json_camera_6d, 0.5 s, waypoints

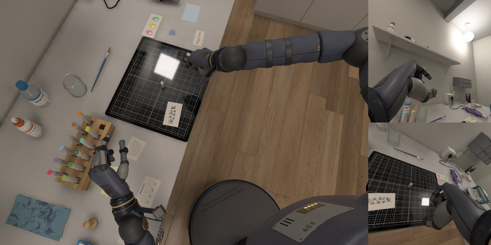R 41 -176 860, -7 33 94, -70 -69 19, 15, tips 17 25 106, 17 67 108, 6 44 74, -10 40 65, -21 39 59. L -177 49 605, -1 -88 47, 58 38 72, 17, tips 15 -25 124, 15 -69 125, 6 -44 75, -10 -40 66, -21 -39 60. Camera 881, 2 -32 -95
{"right": {"position": [0.041, -0.176, 0.860], "rotation": [-0.710, 0.645, -0.283, -0.700, -0.688, 0.191], "gripper": 0.015, "thumb": [0.017, 0.025, 0.106], "index": [0.017, 0.067, 0.108], "middle": [0.006, 0.044, 0.074], "ring": [-0.010, 0.040, 0.065], "little": [-0.021, 0.039, 0.059]}, "left": {"position": [-0.177, 0.049, 0.605], "rotation": [0.817, -0.279, -0.504, 0.576, 0.381, 0.723], "gripper": 0.017, "thumb": [0.015, -0.025, 0.124], "index": [0.015, -0.069, 0.125], "middle": [0.006, -0.044, 0.075], "ring": [-0.010, -0.040, 0.066], "little": [-0.021, -0.039, 0.060]}}

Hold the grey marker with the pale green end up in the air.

{"right": {"position": [0.052, -0.203, 0.892], "rotation": [-0.953, 0.144, -0.265, -0.211, -0.947, 0.244], "gripper": 0.016, "thumb": [0.017, 0.025, 0.106], "index": [0.017, 0.068, 0.108], "middle": [0.006, 0.044, 0.074], "ring": [-0.010, 0.040, 0.065], "little": [-0.021, 0.039, 0.060]}, "left": {"position": [-0.130, 0.030, 0.653], "rotation": [0.943, -0.230, -0.240, 0.316, 0.399, 0.860], "gripper": 0.017, "thumb": [0.015, -0.024, 0.124], "index": [0.015, -0.069, 0.125], "middle": [0.006, -0.043, 0.074], "ring": [-0.010, -0.040, 0.066], "little": [-0.021, -0.039, 0.060]}}
